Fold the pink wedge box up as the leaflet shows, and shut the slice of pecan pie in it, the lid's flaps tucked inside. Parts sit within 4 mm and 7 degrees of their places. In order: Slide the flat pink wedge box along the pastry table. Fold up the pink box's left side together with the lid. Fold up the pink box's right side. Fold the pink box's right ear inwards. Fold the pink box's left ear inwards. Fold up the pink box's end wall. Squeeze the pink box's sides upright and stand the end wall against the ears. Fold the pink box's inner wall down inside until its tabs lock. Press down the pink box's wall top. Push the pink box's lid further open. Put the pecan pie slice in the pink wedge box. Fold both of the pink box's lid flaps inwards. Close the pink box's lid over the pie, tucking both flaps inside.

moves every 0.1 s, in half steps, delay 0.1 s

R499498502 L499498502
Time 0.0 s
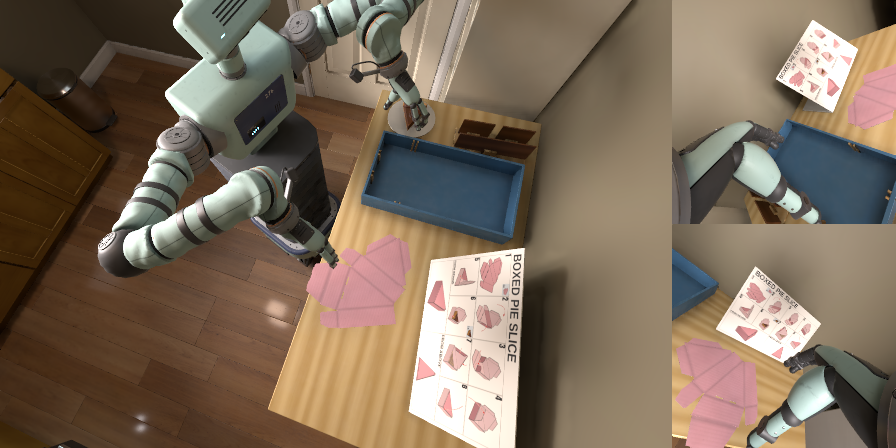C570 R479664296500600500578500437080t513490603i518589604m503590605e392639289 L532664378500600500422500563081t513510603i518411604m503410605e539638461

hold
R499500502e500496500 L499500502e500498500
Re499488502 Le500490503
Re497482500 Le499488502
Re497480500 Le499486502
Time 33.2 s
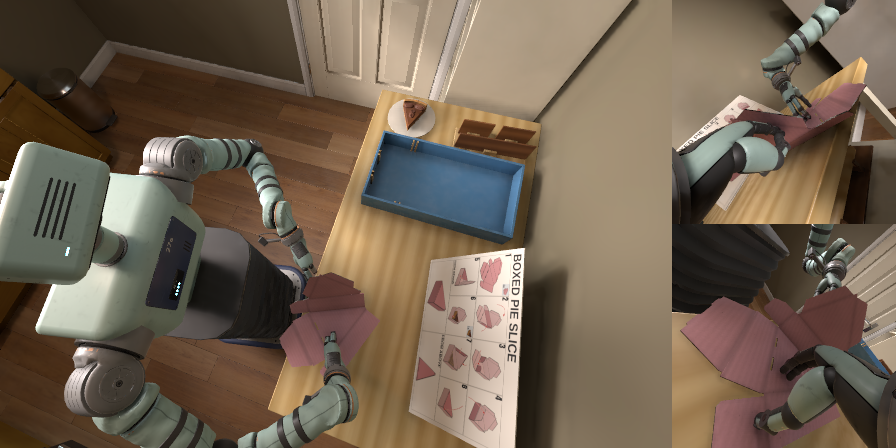C570 R483740240500600501488499599057t514504605i518574605m503574605e424702185 L468729295522593469447538576000t527434579i525406602m504466554e417716391

Rt498505500
Li500499499
Rt497505500 L500500497502500501500
Rm501502501 L501506476505500504500
L505514451508500506500i500499500
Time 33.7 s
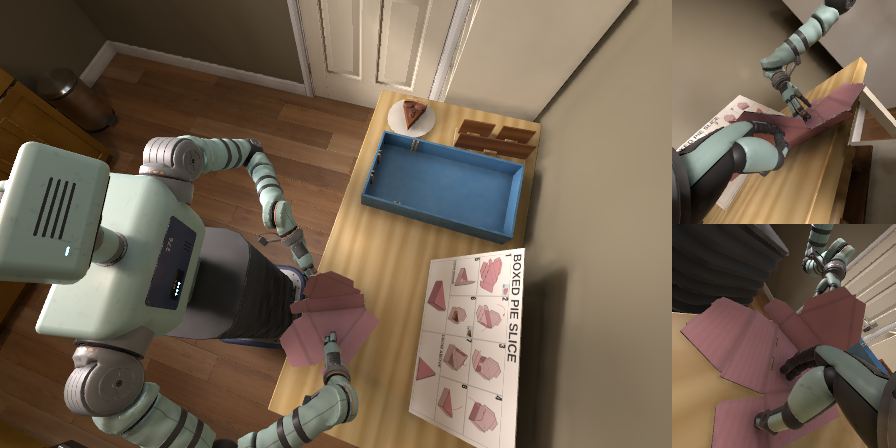C570 R483740240500600501488499599057t514504605i518574605m503574605e424702185 L468730295522593470447537576000t527434579i524408601m504466554e417716390

L508514443511500508500i501500500
Rt497505499 L507510445513500510500
Rt497504499 L504506448514500511500i501499500
L502502451517500510500
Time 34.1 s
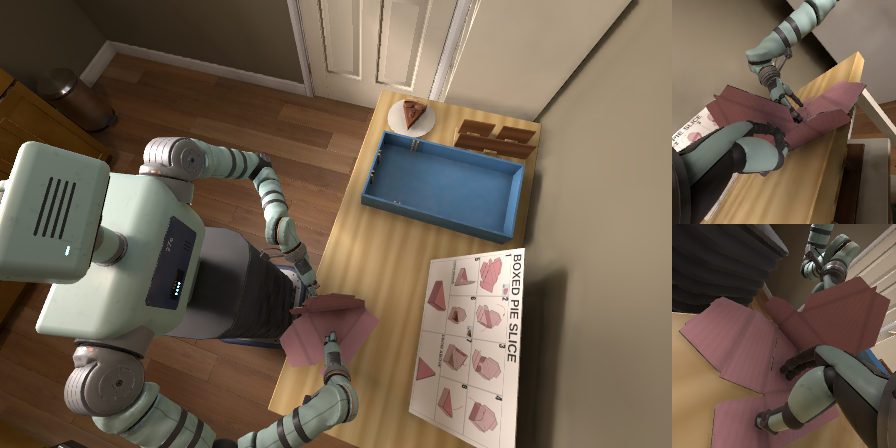C570 R483739240500600501488499599056t513506605i518574605m504574605e424702185 L469733284516596477445528579000t527434579i524409602m504466554e424720378

Rt497503500 L502504457516502509500
L502506467511502508500i501498499
Rt497502500 L500498497506500505500
L497486530i501497499
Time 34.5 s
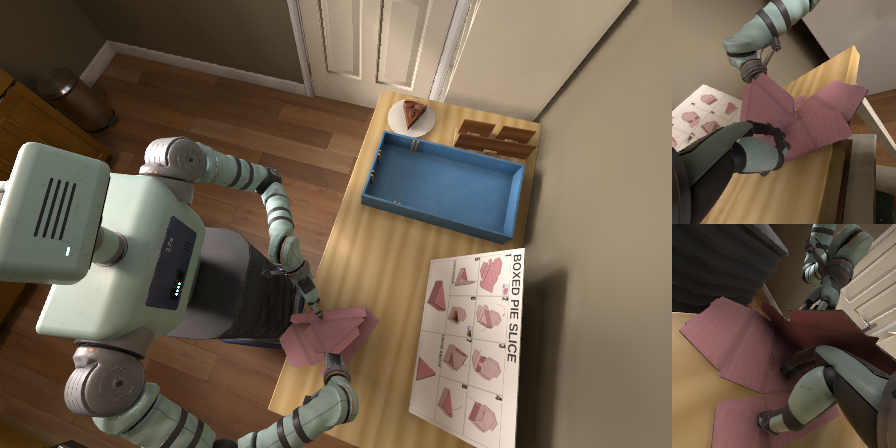C570 R483740240500600501488499599054t512507604i518574605m504574605e424702185 L470735275509599487444515581000t527434579i524409602m504466554e432721365

Rt498501500 L495488546
Rt498500501 L494498548
L495504544
Rt498499500 L496506535i500501500
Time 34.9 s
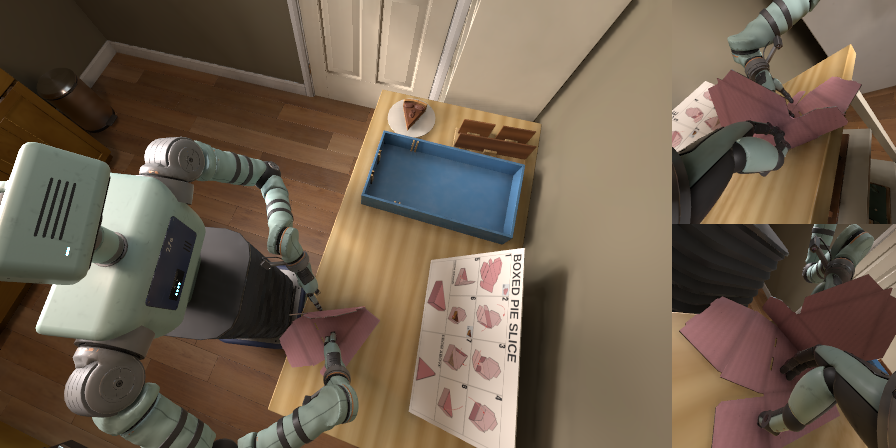C570 R483740240500600501488499599054t512507604i518574605m504574605e424702185 L469733283508599488443514581000t527434579i525406601m504466554e431719373

L499504522
Rt499499500
Rm500503500 Li500501500
Rt499498500
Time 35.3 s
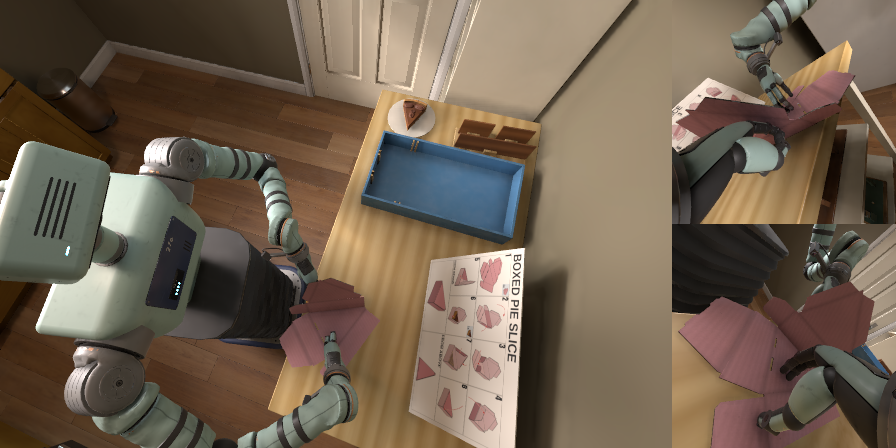C570 R483739240500600501488499599055t512507605i518574605m504574605e424702185 L469734289508599488443514581000t527434579i524408602m504466554e428718378

L503500500
L525512506494496495500
L552524511486492489500
Rt499497500 L560526510484494488500
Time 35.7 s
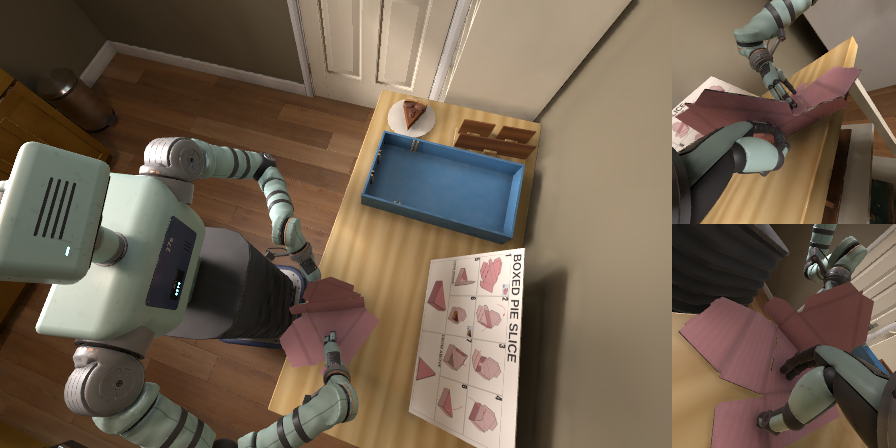C570 R482740240500600501488499599055t512506604i518574605m504574605e424702186 L473736289511598485442518579000t527434579i524408602m504466554e428719379

L560524507486494489500
R498506499t500497500 L557518501490496493500
R498504499 L553514493495498494500
R500502497t500496500 L552512491495500494500
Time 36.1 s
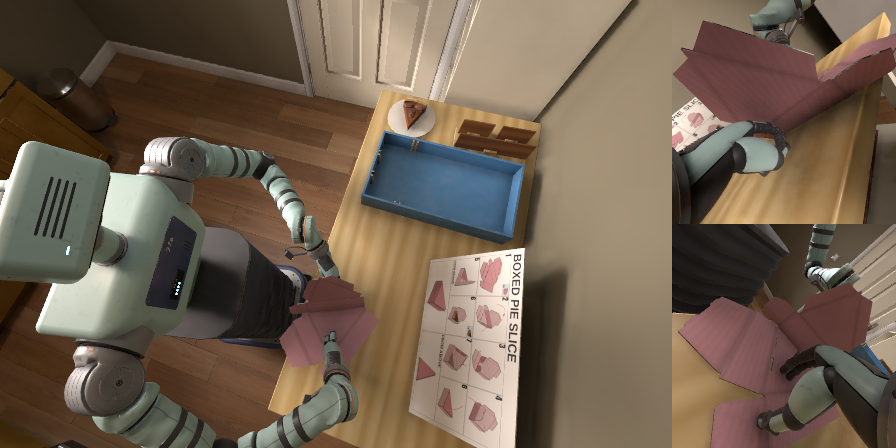C570 R483740240500600501488499599055t512506604i518574605m504574605e424702186 L486742290518596477441529575000t527434579i524408602m504466554e427718380

R497500498 L547510490
R497500498500504500500 L535506484497502498500
R496500499500508500500 L518500476498504499500
R491500498501518498500 L518496476500510500500
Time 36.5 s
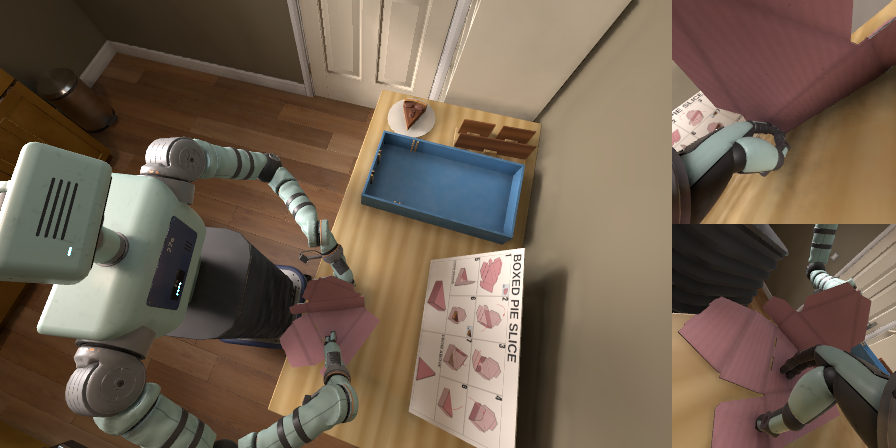C570 R483740240500600501490499600059t512503604i518574605m504575605e423702185 L496744286519595474443532576000t527434579i524408602m504466554e434716376

R488500499501526498500m499500501 L524496481500514500500i500500501
R487500500502532501500t501500500 L528496479500518500500
R488500503502536501500t501501500e468518493 L531496476500520500500i500499500
R488500503500536500500t501502500e466518495 L532498474498520499500
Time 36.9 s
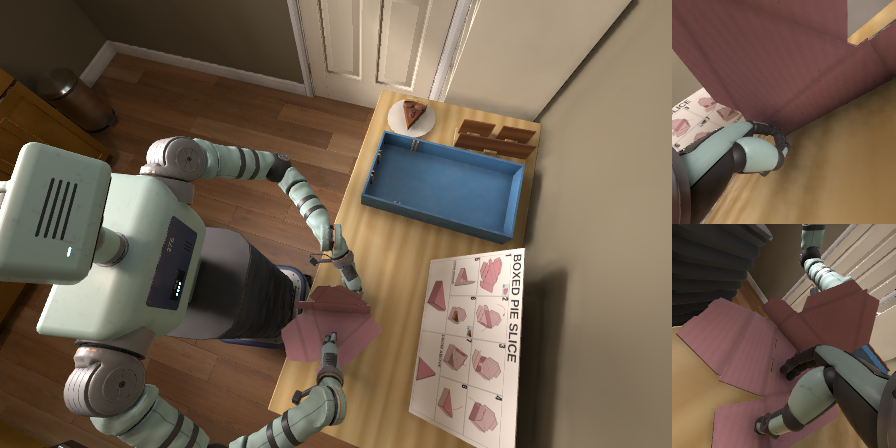C570 R481739240500600502510498600060t512502604i518574605m503574606e418704183 L501744281516595472452532582000t527434579i524409603m504466554e441712374

R488500503500536500500e468514496 L529498474498520499500
R488500503500536500500t501503500m501501500e468514496 L528496473500520500500
R486500505500536500500 L526496469500520500500
R486500505500536500500m501500500 L522496467500520500500
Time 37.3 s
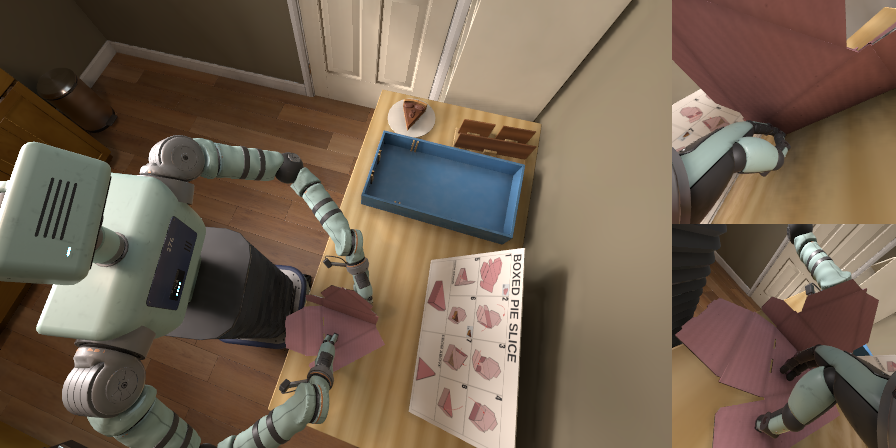C570 R479739241501600502536498593058t512503604i518574605m503574606e411707181 L508744275512595470465533588000t527434579i524408602m504466554e452704369

R488500506500536500500t501502501 L520494467500520500500
R490500507500532500500t501503501 L516496469500518500500i501499499
R490500507500528500500 L513496472498514499500
R491500506500520500500 L507496480500510497500
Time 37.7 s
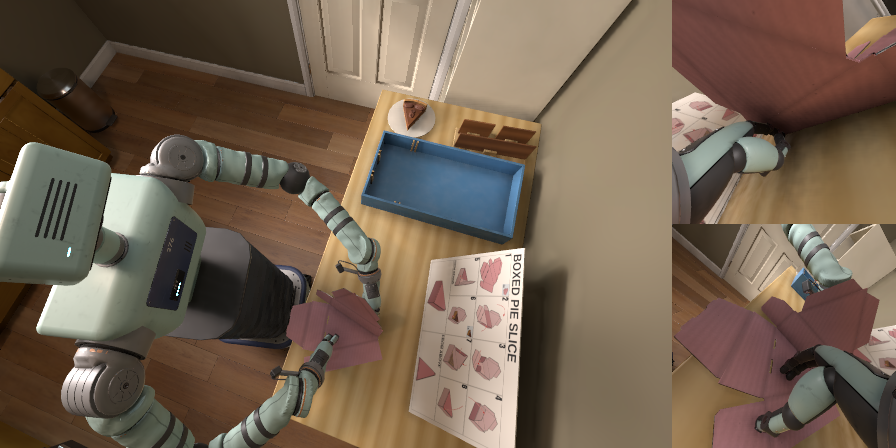C570 R477739242501600501558499582058t512503605i518574605m504574606e406709181 L512744268507595468478533592000t527434579i524408602m504466554e457700358

R495500504500512500500 L501496488501506498500
R495500504500506500500t502503500
hold
R498500503502502501500m500499499
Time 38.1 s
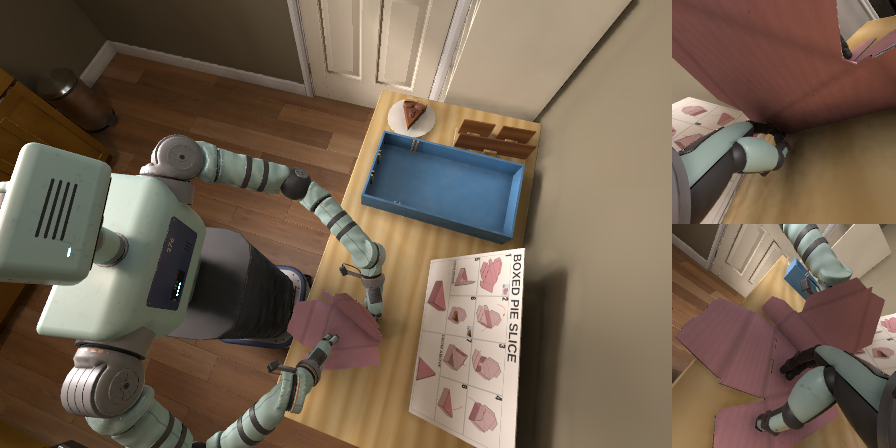C570 R476739242501600500564499577057t512505605i518574605m504574606e404710182 L513744265506595468482532593000t527434579i525408602m504466554e458700353

hold
L499498502
Rt502503499
R497500500 L498494519500498500500i499500501
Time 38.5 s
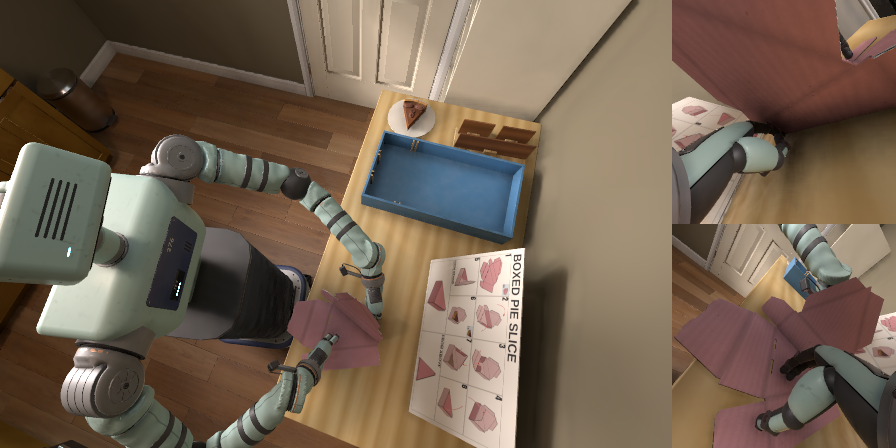C570 R476739242501600501564499576056t512505605i518574605m504573605e404710182 L513744265506595468482532593000t527434579i525408601m504466554e458700353

L497484553502494501500
Rm500501501 L485476579504488501500
L468474589509486502500i500501500
R498492503501500498500t501501501 L452470587512488504500
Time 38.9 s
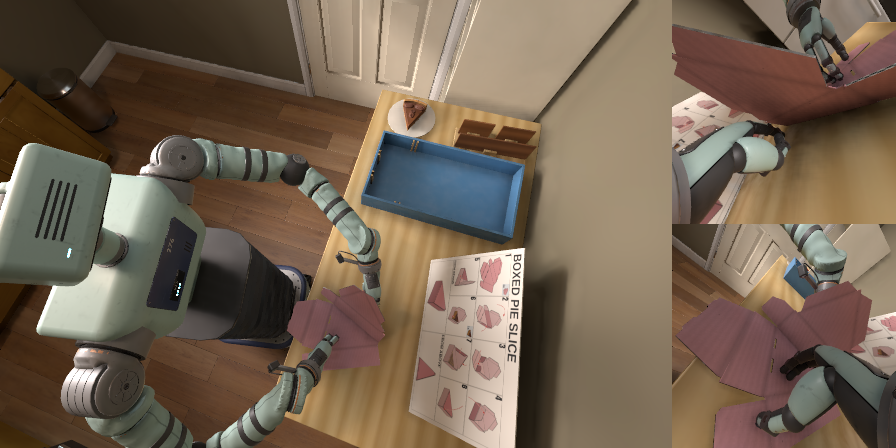C570 R476740242501600501564499576054t514506604i518574605m503573605e404710182 L510740280508596472474529592000t527434579i524408602m504466554e456698370

R500476500500496500500t499499501m500502501 L443468582515488506500
R506470495502488501500t499495501i500502500m500503500 L432468574517488508500
R514480488503480502500i500503500 L421468561517486508500e469476572
R519492484505474504500t499496500i500504500m500503500 L414468545514480508500
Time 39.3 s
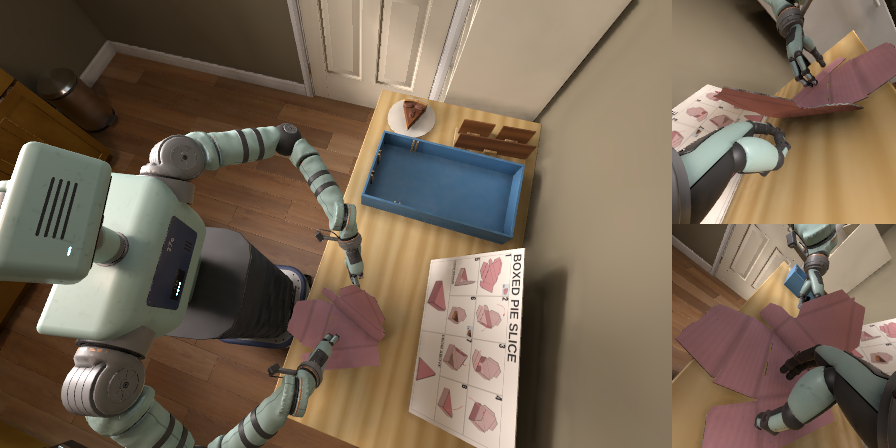C570 R477736242500600502559498580059t513504605i518575605m504576606e406708180 L498734295507598483465518592000t527434579i524408602m504466554e452692385

R521496486506470502500t499496500i500504500m500503500e526490505 L408468523514476508500
R520496487506470502500t500495500i500505500m500505500 L410472503513472510500
R517498488505472504500 L422476484511468508500
R515498486505472504500t500495500i500504500m500505500 L433478469510466507500
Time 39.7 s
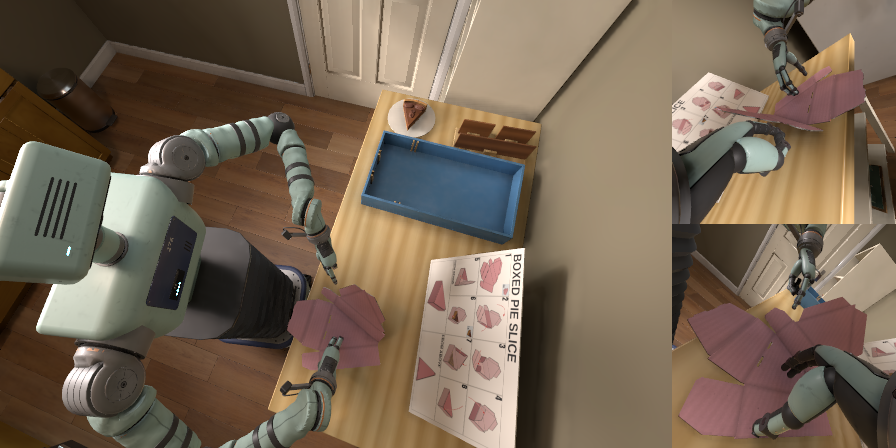C570 R482735239497600506540496592069t513498605i518581605m503580606e412705180 L479728300504600494447507584000t527434579i524408602m504466554e446691394

R515496486506470502500i500503500 L444482461508466506500
R514494488506470502500t500495499i500504500m500505500 L456484455507464508500
R513496490505472504500 L466488449507464508500
R511496488505472504500t500496499i500504499m500505500 L476494442507466510500
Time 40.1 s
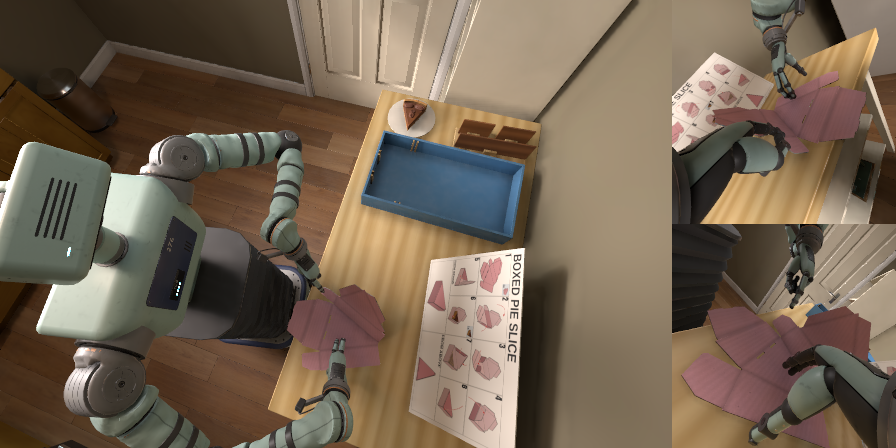C570 R485735236493599509519492598080t513493604i518586605m503585606e419702182 L468725291499600500426500567000t527434579i524408602m504466554e451696382

R508496489505470504500t500497499 L489500434507466510500
R507496490503476502500 L497504430507466510500
R502496497502488501500 L506510429507466510500
L517522435506468512500
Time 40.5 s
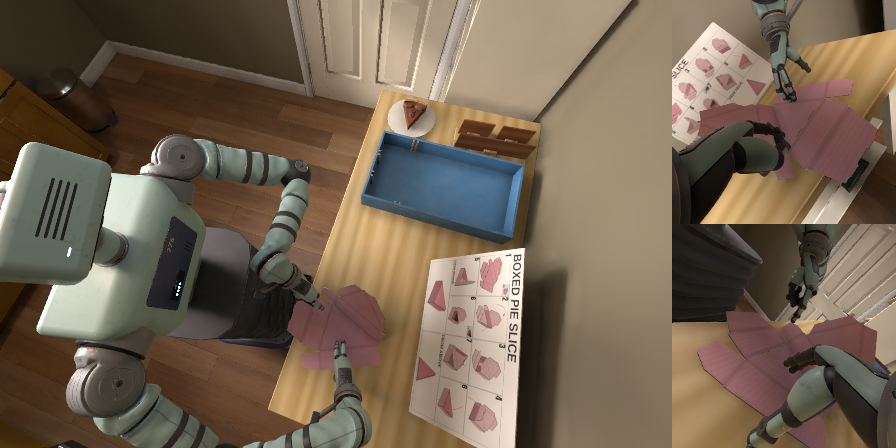C570 R487735234489599511500489599080t513490603i518589604m503589606e426698184 L466726276491599504412490546000t527434579i524408602m504466554e458699360

L531538446503474510500
L531540466501482506500
L517522488
L504504501500498500500
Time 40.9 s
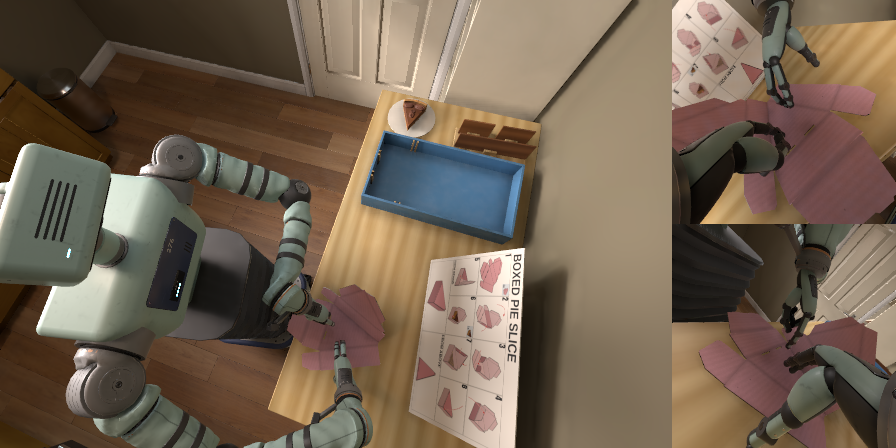C570 R487735234488599511499489599080t513490603i518589604m503589606e426698185 L472734265483598506406482530000t527434579i524408602m504466554e458700344

hold
hold
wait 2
L498498503
R498498503
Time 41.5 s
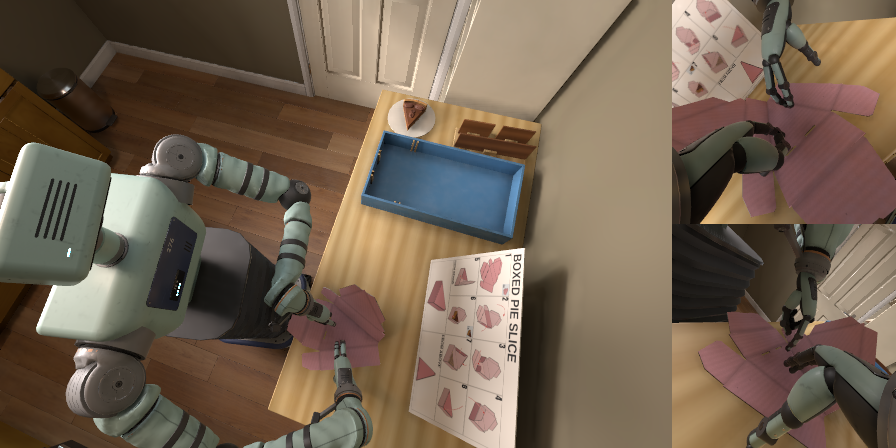C570 R487735234488599511500489599080t513490603i518589604m503589606e426698185 L472734265483598506406482530000t527434579i524408602m504466554e458700344

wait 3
Ri499500500m500496500
Ri497500500m500478496
Ri496500500m501456481
Ri496500500m501457465
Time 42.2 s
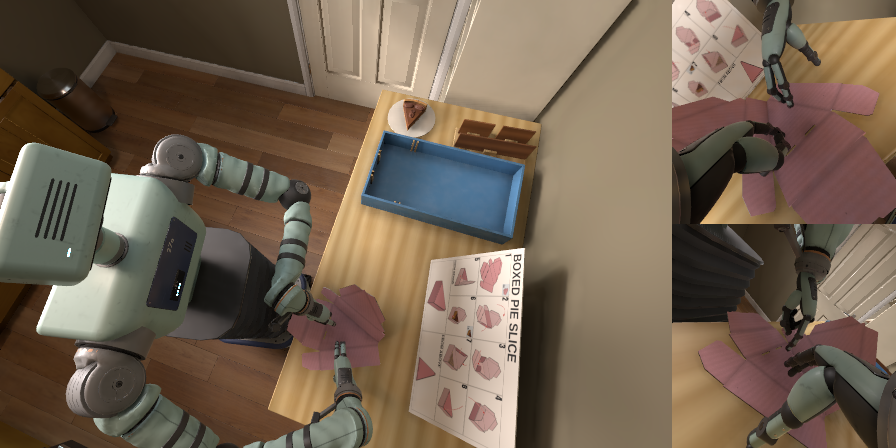C570 R487735234488599511500489599079t513490603i516589604m503574604e426698185 L472734266483598506406482530000t527434579i524408602m504466554e458700344

Rm501472462
Rm501489476
hold
Rm500499497
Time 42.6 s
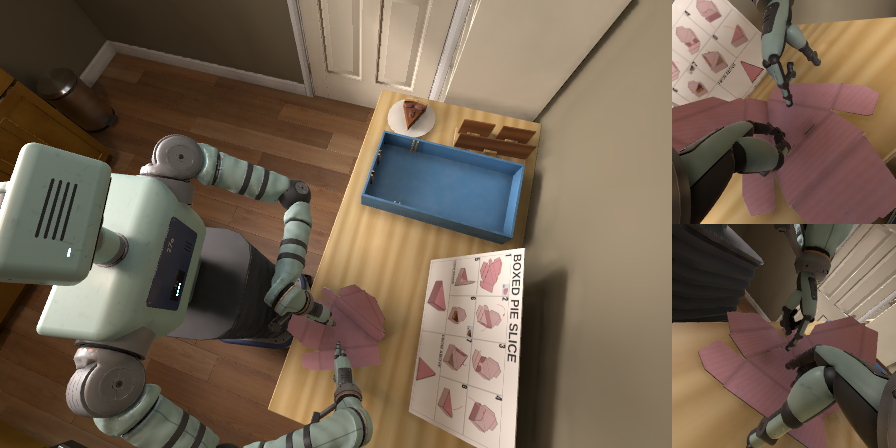C570 R487735234488599511500489599060t513490603i513588604m505537564e426698185 L472734266483598506406482530000t527434579i524408602m504466554e458700344

Rm500500498
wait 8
R499498502t500502501i500499501 L497510500
R499502502t500505501i500497501 L497526500
R499502502t500508502i500496501 L499530502
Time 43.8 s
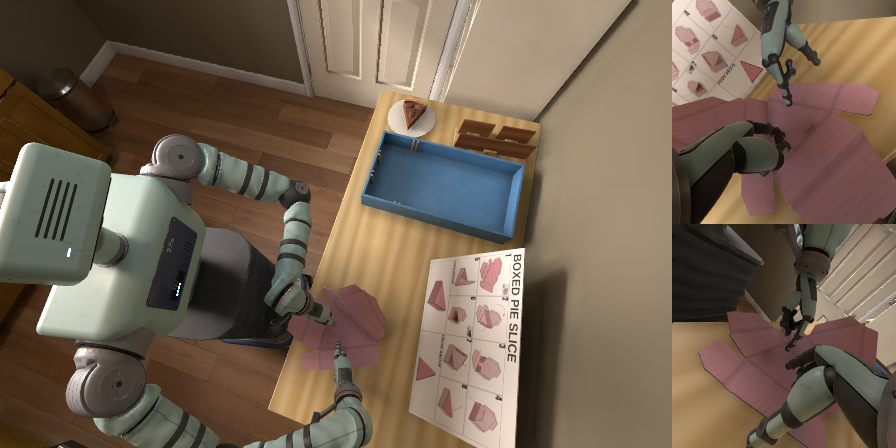C570 R487735234488599511500489599059t513490603i513588604m505537562e426698185 L472735265483598506406482530000t527434579i524408602m504466554e458700344

R499502502t500513503i500491503m500500498 L499528502
R499502502t500503500i500496500m501500500 L498518503
R500504500t500501501i500496501m501500500
R503506500t500509501i500488501m500500499 L502516501
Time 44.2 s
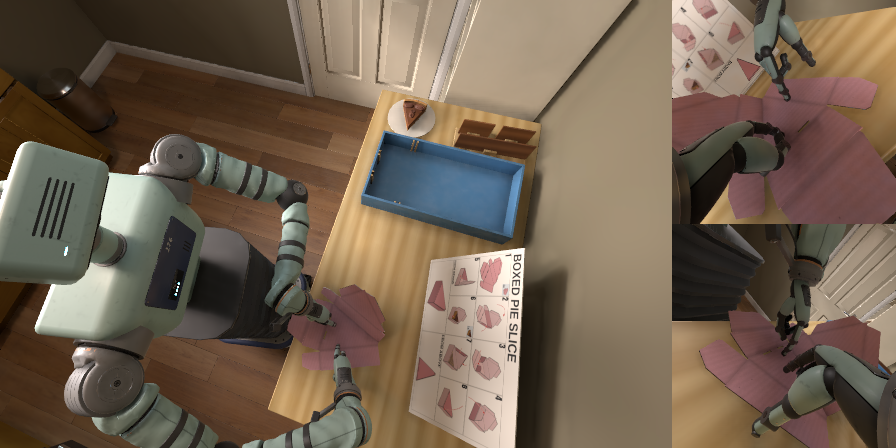C570 R487736234489599511499489599045t513501606i513580606m505537561e426699185 L472739265486599504406485530000t527434579i524407602m504466554e456702345

R503506500t500499499i499499496m499500501 Li501501501
R501504498t500498498
R500502500t500496496i500504493m500500501
R500502500t500503492i500499494 L500514503504500508500i502500500
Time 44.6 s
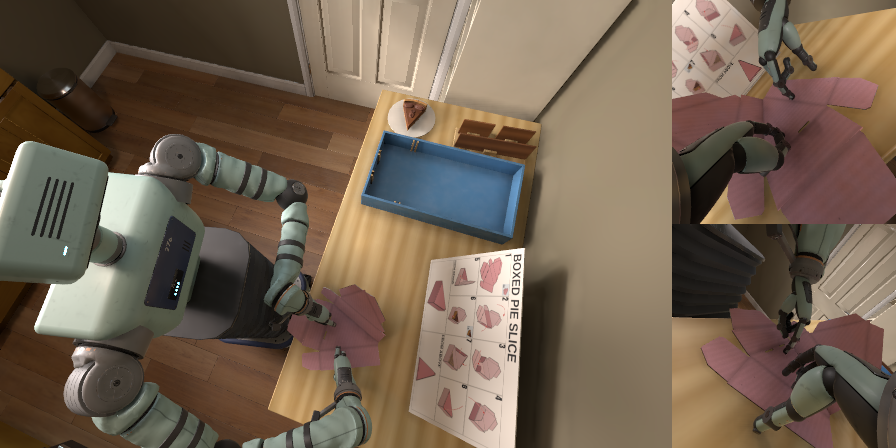C570 R487738234489599511500489599042t513501606i513575604m505537562e426699186 L472739265487599503406487530000t527434579i523408602m504466554e456702345

R501502498t500508488i500497494 Li502499499
R503504500t500503494i500496494 L502514501
R502504501t500503494i500496494 Li502500500
R500502500t500503495i500496495 Li502500500
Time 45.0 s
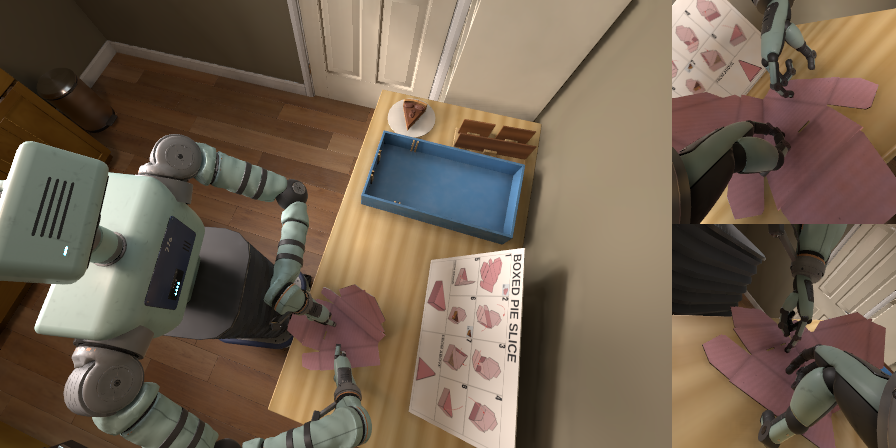C570 R487739234489599511499489599035t513507596i513573596m505537562e426700186 L472739265487599503406487530000t527434579i524408602m504466554e456702345

R500502500i500496497
R501504498t500504497i500496499
R501504498i500499500
Rt500508499i501493499m500500498
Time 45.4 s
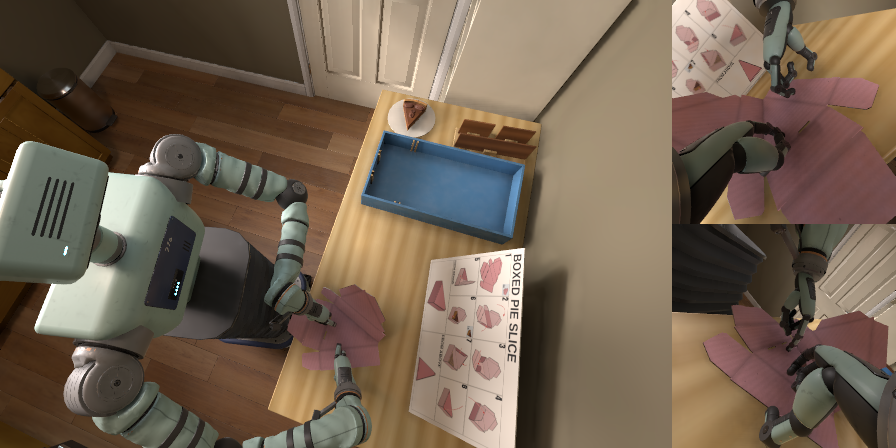C570 R487740234489599511500489599029t513510591i513568591m505537562e426700186 L472739265487599503406487530000t527434579i524408602m504466554e456702345

Rt500502500i500499500m499500500
Rt501506499i501494499m500500499 Li503499500
Rt500498500i500502500m500500501
Rt500498500
hold
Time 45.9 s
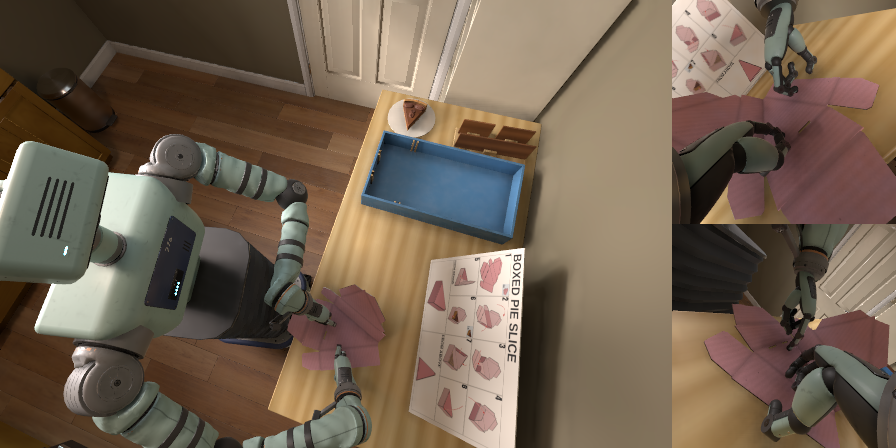C570 R487740234489599511500489599022t513515590i514563591m505537562e426700186 L472739265487599503406487530000t527434579i524408602m504466554e456702345

hold
R504500498
hold
hold
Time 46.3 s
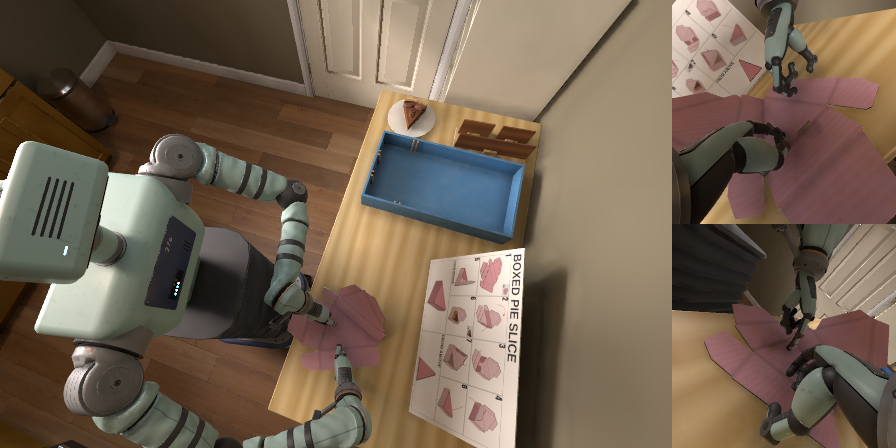C570 R487740234489599511500489599025t513513590i513565591m505537562e426700187 L472739265487599503406487530000t527434579i524408602m504466554e456702345

hold
R500508497500502500500
R500518497
R499512504
R500502510 Li503498499
